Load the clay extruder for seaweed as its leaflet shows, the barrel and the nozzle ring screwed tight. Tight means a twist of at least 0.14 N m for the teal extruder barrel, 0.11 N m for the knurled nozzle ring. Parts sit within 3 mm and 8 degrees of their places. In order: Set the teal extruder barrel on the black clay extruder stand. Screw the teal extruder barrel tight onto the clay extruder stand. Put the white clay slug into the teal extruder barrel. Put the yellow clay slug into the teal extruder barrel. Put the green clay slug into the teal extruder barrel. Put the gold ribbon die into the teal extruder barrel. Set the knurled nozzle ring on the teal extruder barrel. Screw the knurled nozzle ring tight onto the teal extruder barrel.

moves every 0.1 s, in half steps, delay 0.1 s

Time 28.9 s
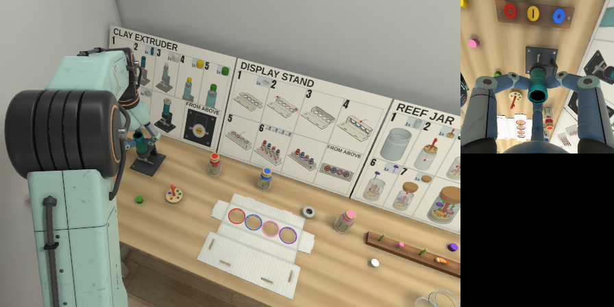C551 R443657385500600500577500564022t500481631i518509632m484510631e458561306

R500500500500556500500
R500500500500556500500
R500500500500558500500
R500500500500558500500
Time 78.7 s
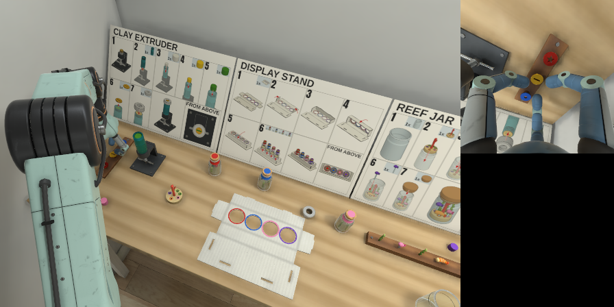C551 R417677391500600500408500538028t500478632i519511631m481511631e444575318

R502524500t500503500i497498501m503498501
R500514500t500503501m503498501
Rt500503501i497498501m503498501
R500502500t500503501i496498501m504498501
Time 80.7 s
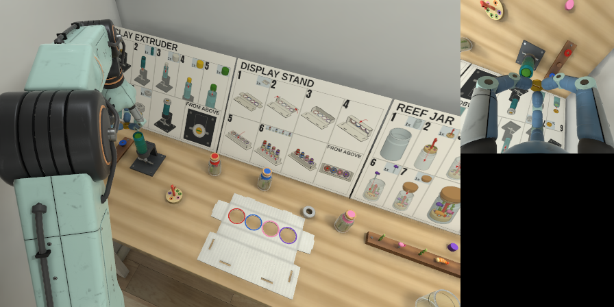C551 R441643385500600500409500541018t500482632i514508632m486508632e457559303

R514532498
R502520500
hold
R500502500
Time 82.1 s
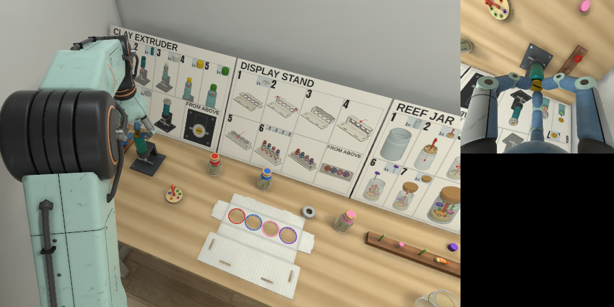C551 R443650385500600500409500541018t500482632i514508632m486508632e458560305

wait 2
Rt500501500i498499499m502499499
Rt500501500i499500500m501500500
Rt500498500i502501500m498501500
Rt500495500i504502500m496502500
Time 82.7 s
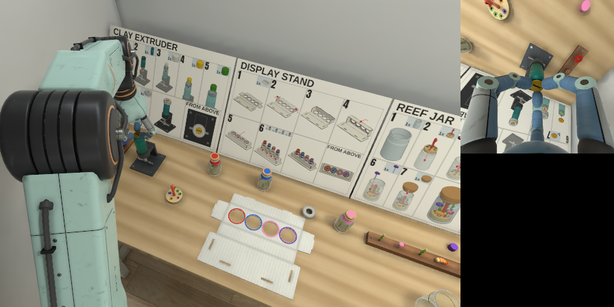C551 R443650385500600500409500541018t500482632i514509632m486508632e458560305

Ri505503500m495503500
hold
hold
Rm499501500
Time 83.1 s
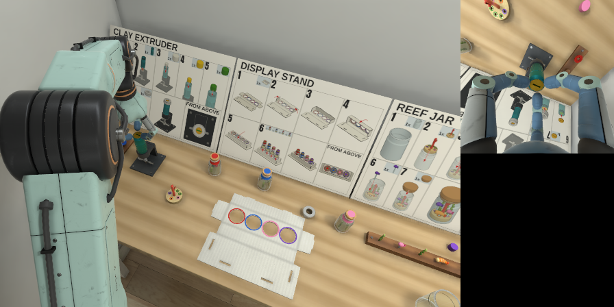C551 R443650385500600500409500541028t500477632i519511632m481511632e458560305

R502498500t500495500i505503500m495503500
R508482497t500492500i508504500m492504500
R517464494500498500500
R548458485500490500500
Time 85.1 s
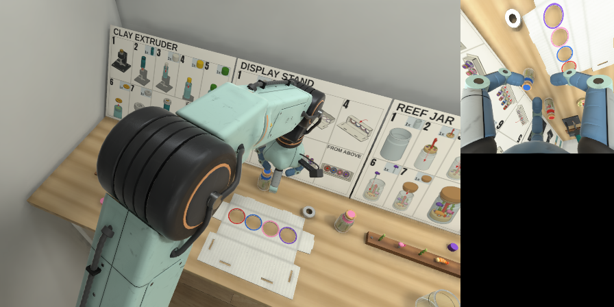C551 R539653353499600500403499476046t500469632i527515632m473515632e488556291

R604554466502478498500
R587564472502482498500
R564570481500488498500
R533558491500494498500
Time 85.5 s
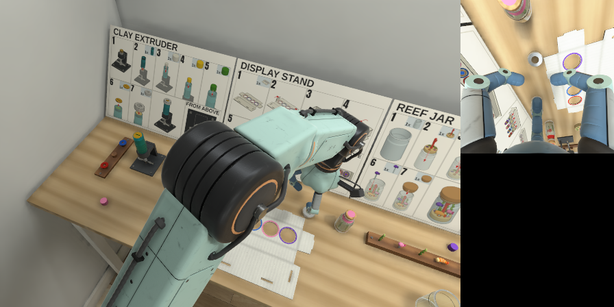C551 R562667346499600500408499462046t500469632i527515632m473515632e503566295

R510538497
R498518500
R498506500
R500502500
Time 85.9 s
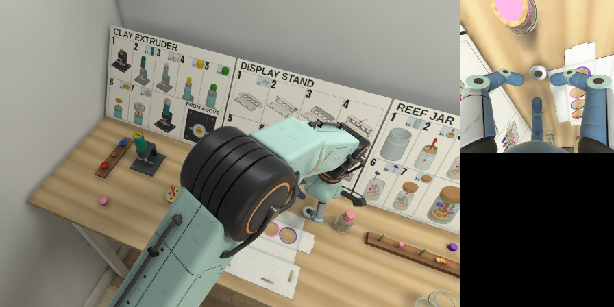C551 R563672345500600500408500461046t500469632i527515632m473515632e505568296

hold
hold
R502518498t500499501i499500500
R503536496t500501500i496498499m504498499
R502544498t500499501i499500500m501500500
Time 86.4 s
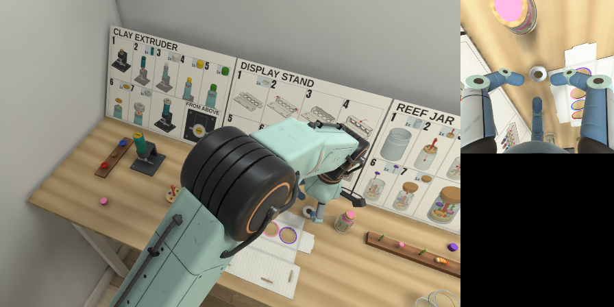C551 R563675345500600500408500461046t500469633i527515632m473515632e506570297

R500544498t500502499i496498499m504498499
R500532498t500503500i497498501m503498501
R500520500i496498501m504498501
Rt500506500i496498500m504498500
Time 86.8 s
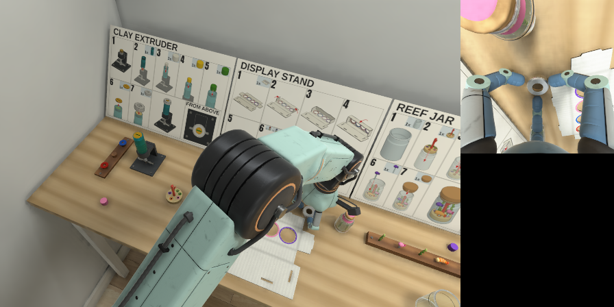C551 R563683345500600500408500461038t500471632i523513632m477513632e508573298

R500502500i496497500m504497500
Rt500504500i495497500m504497500
Rt500501499i496498498m504498498
Rt500504497i492495495m508495495
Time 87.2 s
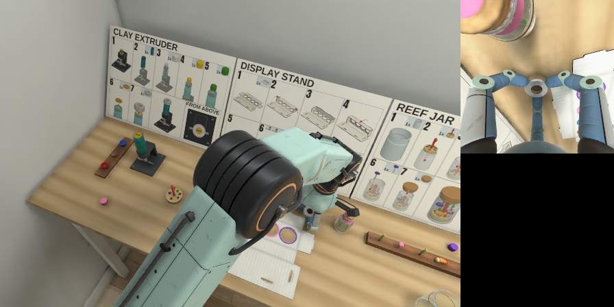C551 R563684344500600500408500461032t500475633i520512634m479512634e508573298

Rt500508495i488493491m512493491
R500496500m512494492
R496472503500498500500i489494493m511494493
R490446503500496500500m511494494
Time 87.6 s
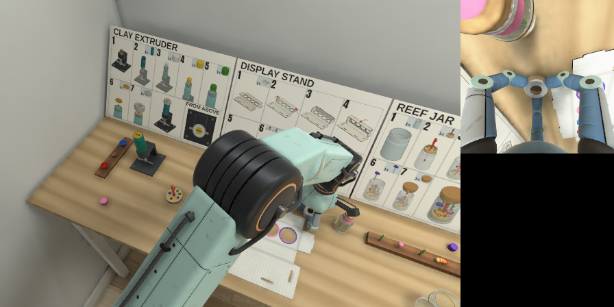C551 R563681345500600500408500460030t500475632i519511632m480511632e507571298

R467420510498490500500
R444406520498482500500
R423406527500474500500
R407414531500470502500
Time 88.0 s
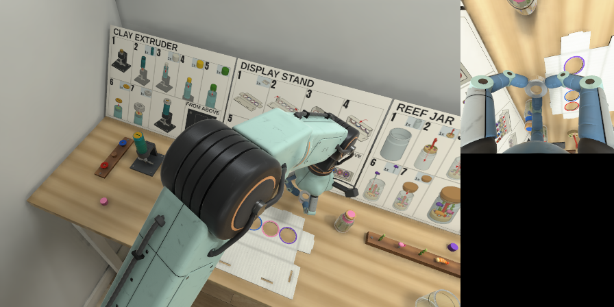C551 R555665348501600500412501452030t500475632i519511632m480511632e500564295

R394428535498470502500
R386442538498470502500
R382456538500468502500
R378464539500468502500
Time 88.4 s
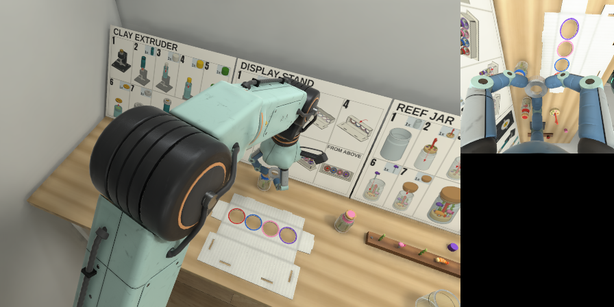C551 R528649356501600500428500430030t500475632i519511632m480511632e484554289

R376472541500470502500
R376476541500470502500
R374474541500470502500
R378468541500470502500
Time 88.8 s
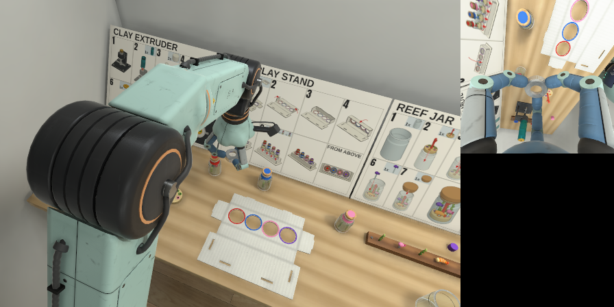C551 R501643365501600500446500416030t500475632i519511632m480511632e475551288

R378466541500468502500
R376466541498468502500
R376474541500468502500
R373484543500468502500
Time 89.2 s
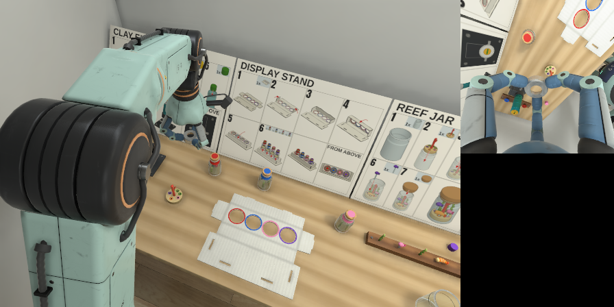C551 R478637373501600500465500406030t500475632i519511632m480511632e470551290

R374500541500470502500
R376516541500470502500
R398534534500476502500
R423546527500482502500
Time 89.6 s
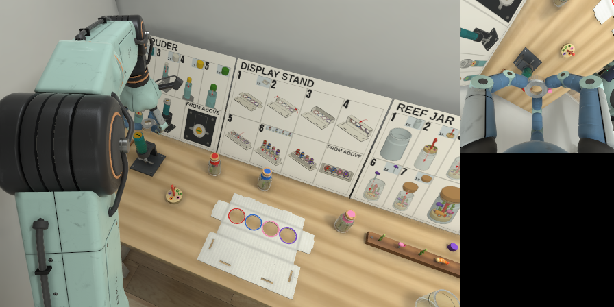C551 R451638382501600500487500401030t500475632i519511632m480511632e462555297

R456546516500490502500
R484538504500496502500
R498522500
R502508500
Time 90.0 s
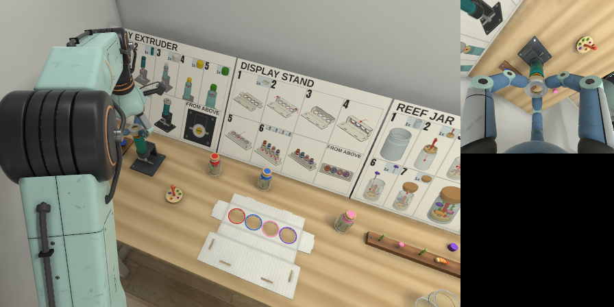C551 R443646385500600499493499400030t500475632i519511632m480511632e458559303

hold
R500502500
hold
R500500500
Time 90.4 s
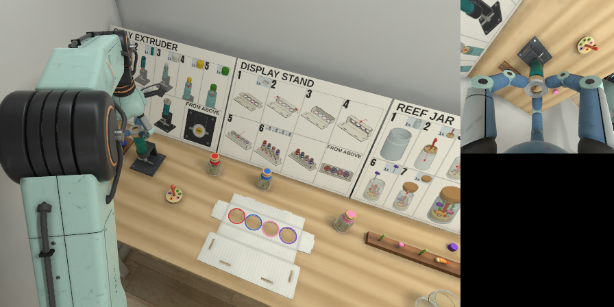C551 R443647385500600500493500400030t500475632i519511632m480511632e458559303

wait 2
R500508500502498500500
R502516500502494500500
R502516498
R500512500
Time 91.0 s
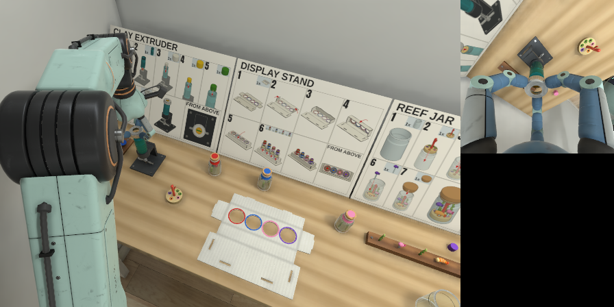C551 R443649385500600500496500400030t500475632i519511632m480511632e458559304

R500510500
R500508500
hold
hold
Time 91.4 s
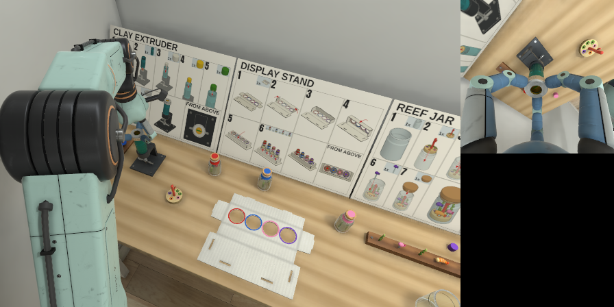C551 R443651385500600500496500400030t500475632i519511632m480511632e458559304

R500500498500546500500
R498500498498592500500
R498502500498608500500
R498502500500610500500
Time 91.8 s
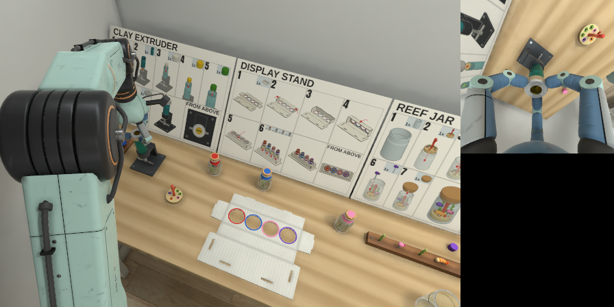C551 R443651385500600500454500411030t500475632i519511632m480511632e458560304

R498500500500610500500
R498500500498610500500
R498502502498612500500
R498502502500610500500
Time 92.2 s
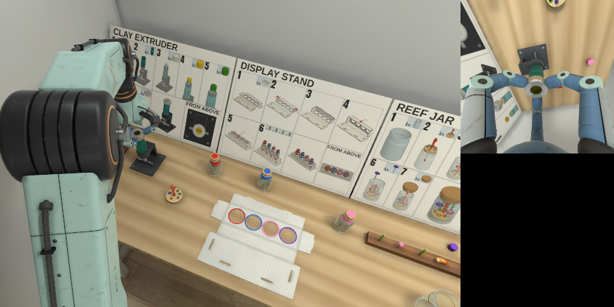C551 R443651385500600500403500475030t500475632i519511632m480511632e458560305

R500500500500608498500
R500500502500610500500
R500502502500612500500
R500500502500610500500
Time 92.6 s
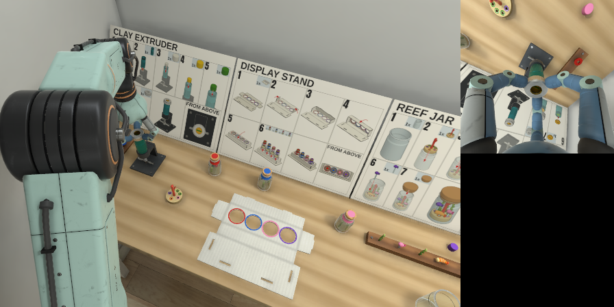C551 R443651385500600500416500554030t500475632i519511632m480511632e458560305

R500500502498610500500
R502502500500610500500
R502502500500608500500
R502500500500610500500
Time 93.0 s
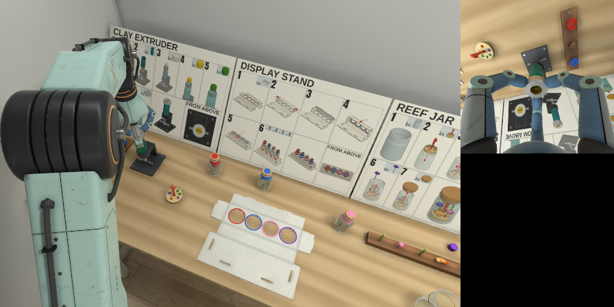C551 R443651385500600500473500596030t500475632i519511632m481511632e458560305

R502500500500610500500
R502500500500610500500
R502500500500608500500
R502502498500610500500
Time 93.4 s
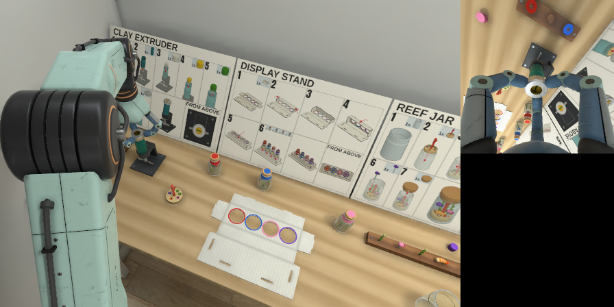C551 R443651385500600500561500579030t500475632i519511632m481511632e458560305

R502502498500610500500
R500500498498610500500i489495494m510494495
R500500498498610500500
R500502498500610498500
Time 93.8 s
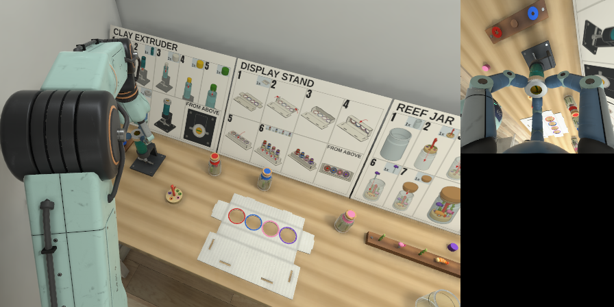C551 R443651385499600500600501508030t500475632i519511632m480511632e458560305

R500502498500608498500
R500500498500608500500
R500500498500608500500
R500502498500604498500t500506497i492496496m508495496
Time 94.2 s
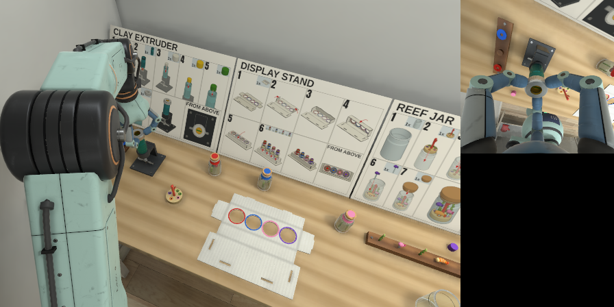C551 R443651385500600500580500441031t500475632i519511632m480511632e458560304

R500502498500564498500t500502499i497498499m503498499
R500500498500518500500t500499500i501500500m499501500
R500502500500458500500t500497500i502502500m497502500
R500502500500412500500t500496500i503502500m497502500
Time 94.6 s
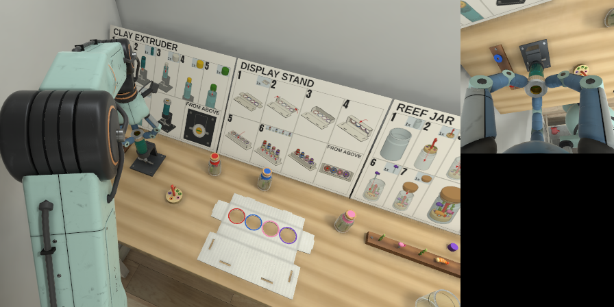C551 R443651385500600500543500410032t500474632i520511632m480511632e458560304

R500500500500394500500
R500498500500392502500t500499500
R500500500500390502500i502501500m498501500
R500500502500390500500t500501500
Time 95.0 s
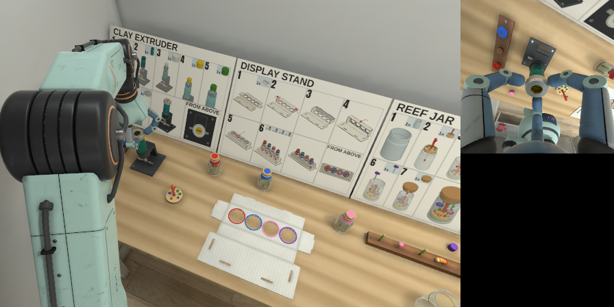C551 R443651385500600500596500472039t500470632i523513632m477513632e458560304

R498500500500392500500
R498500500500390502500
R500500500500392502500
R502500500500392500500t500500501
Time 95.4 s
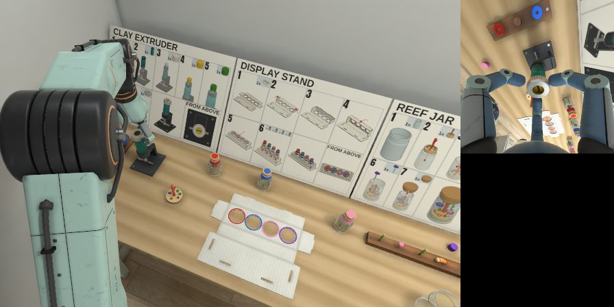C551 R443651385500600500585500552041t500471632i525514632m475514632e458560304

R500500500500390500500
R500500500500390502500
R500500502500390502500
R500500502500392500500
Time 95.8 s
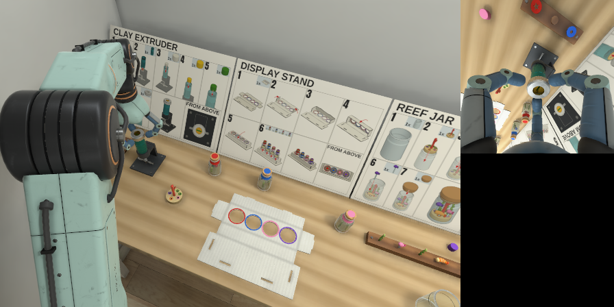C551 R443651385500600500529500596041t500471633i525514632m475514632e458560304

R500500500502390500500
R500500500500390500500
R500500500500390500500
R498500500500390500500
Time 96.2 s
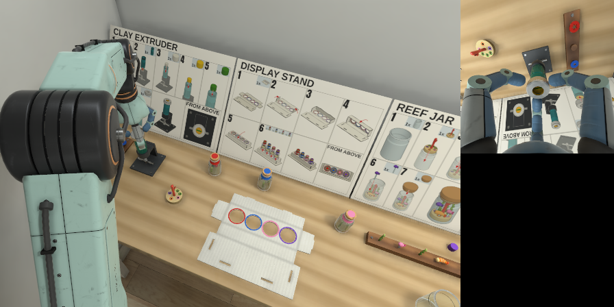C551 R443651385500600500441500580041t500471633i525514632m475514632e458560305

R500500500500392502500
R500500500500390502500
R500500500500390500500
R500500500502392500500
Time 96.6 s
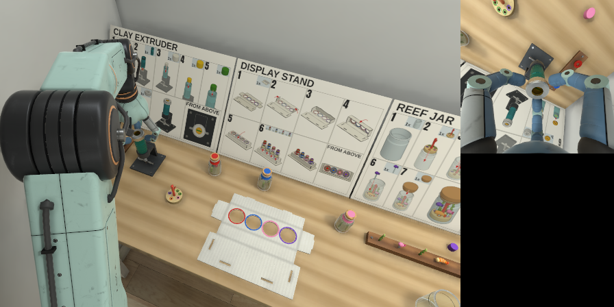C551 R443651385500600500401500511041t500471633i525514632m475514632e458560305

R500500500502390500500
R500500500500392500500
R500500500500390500500
R500500502500392500500t500506500i496498500m504498500
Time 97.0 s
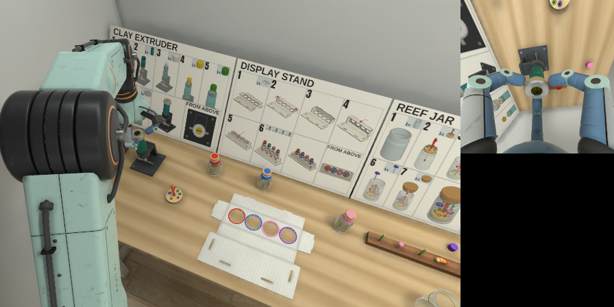C551 R443651385500600500425500434041t500471633i525514632m475514632e458560305

R500500500500390500500
R500500500500398502500i496498500m504498500
R500500500500436502500t500498500i496498500m501500500
R500500500500478500500t500501498i497498498m503498498
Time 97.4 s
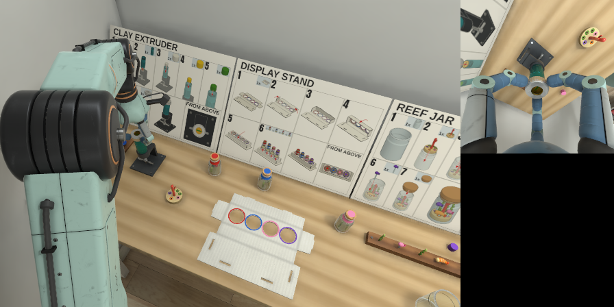C551 R443651385500600500491500400034t500475633i521512633m478513633e458560305

Rt500505497i493496496m508496496
Rt500509495i490494493m512493493
R500500500500508500500i489494493
R500498500500546500500
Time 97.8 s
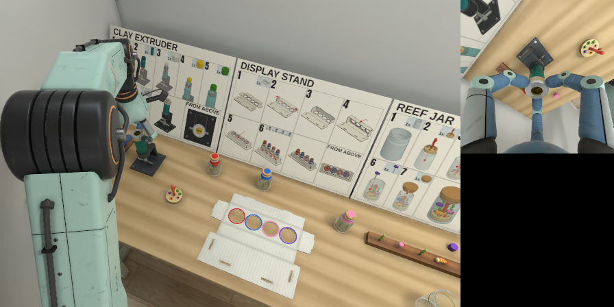C551 R443652385500600500495500400032t500476632i520512632m479512632e458560305

R500498500500586500500t500507497
R500498500500606498500
R500498500500610498500
R500500500500610500500
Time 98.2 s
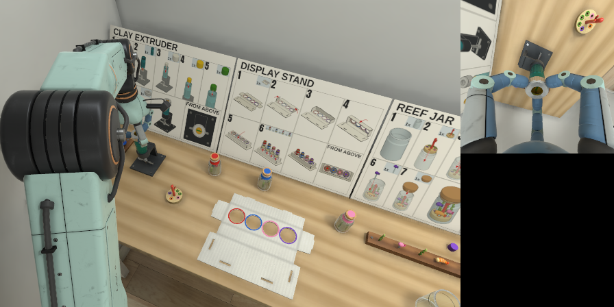C551 R443652385500600500436500423031t500476632i520511632m480512632e458560305

R502500500500608500500
R502498500500610500500
R500498500498608500500
R500500500498610500500
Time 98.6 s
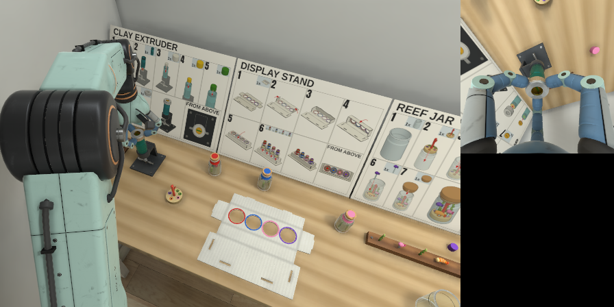C551 R443652385500600501400500495031t500476632i520511632m480512632e458560305

R502500498500610500500
R502498498500610500500
R500498498498610500500
R500500498498610500500
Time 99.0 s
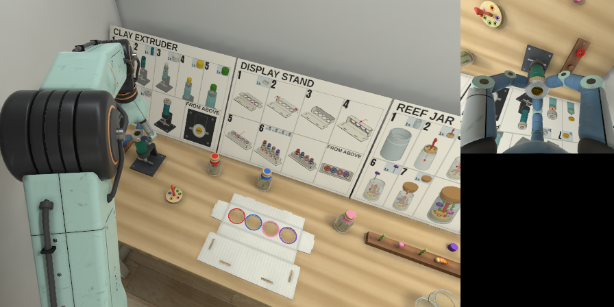C551 R443652385500600500429500571031t500476632i520511632m480512632e458560305

R502500498500610500500
R502498498500608498500
R500498498500608500500m510492494
R500500498500608500500
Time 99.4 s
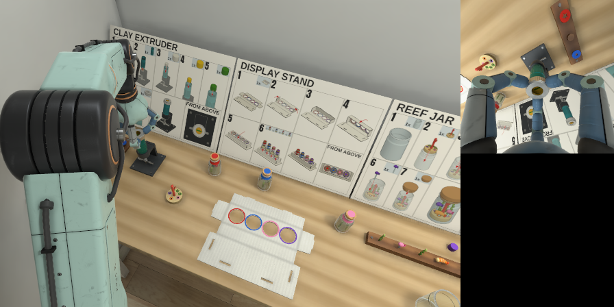C551 R443652385500600500504500600031t500476632i521511632m480512632e458560305

R500500498500610500500
R500498498500610500500
R500498498500610500500
R500500498500610500500
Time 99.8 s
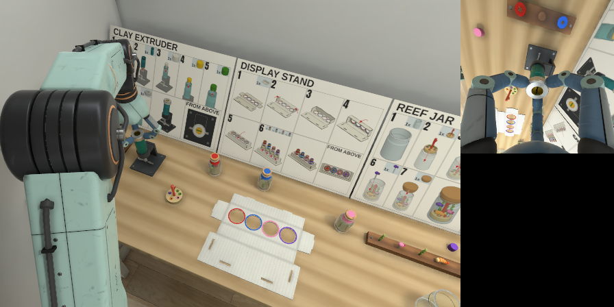C551 R443652385500600500576500564031t500476632i521511632m480512632e458560305

R500500498500610500500
R500498498500610500500
R500500498500610500500
R500500498500608500500
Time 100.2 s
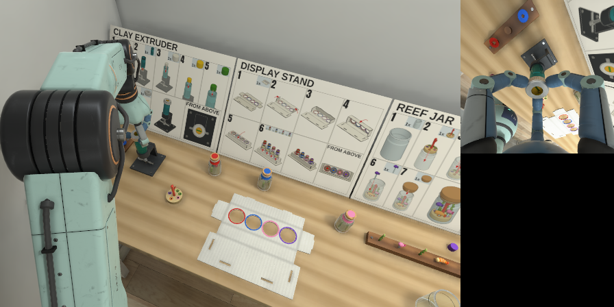C551 R443652385500600500599500487031t500476632i521511632m480512632e458560305

R500498500498610498500
R500500500498610498500m509492494
R500500500500602500500t500505497i491496495m507494495
R500498500500564500500t500502500i497498499m503498499
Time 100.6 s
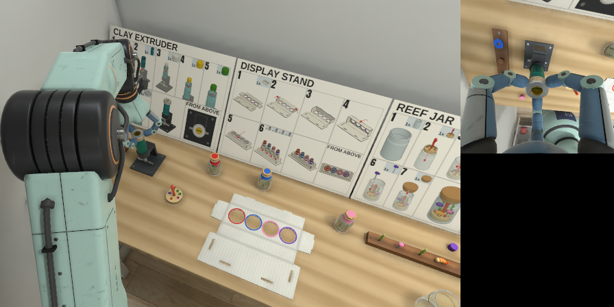C551 R443652385500600500565500424031t500476632i521511632m480512632e458560305

R500498500500516500500t500499500i501500500m500501500
R498500500500458500500t500497500i503502500m498502500
R500500500500412500500t500496500i503502500m497502500
R500500500500394500500
